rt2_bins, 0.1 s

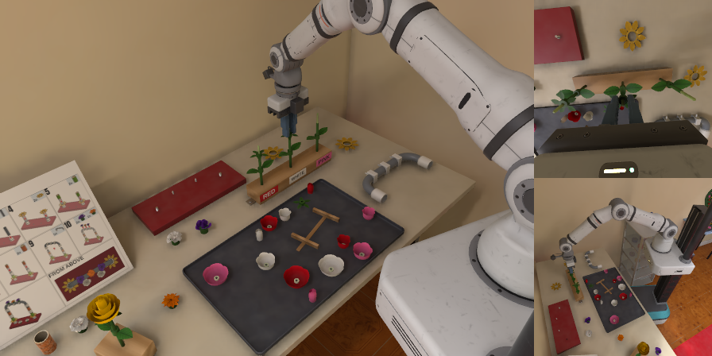R 736 113 890, 1 0 -100, 34 -94 1, 15. Base. Camera -202 500 1553, 73 -24 -63, -36 -93 -6

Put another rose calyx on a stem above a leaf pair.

0 128 128 126 128 128 128 225 128 128 128
